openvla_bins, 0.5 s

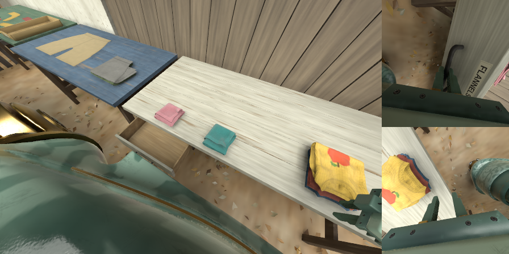R 432 237 360, 7 45 89, -73 63 -26, 32. L -280 195 719, 43 -18 88, 32 -89 -34, 10. Base. Head 32 56. Camera 1373, 0 -56 -83

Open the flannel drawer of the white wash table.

128 128 128 128 128 128 74 124 132 125 128 128 128 1 128 128 128 128 128
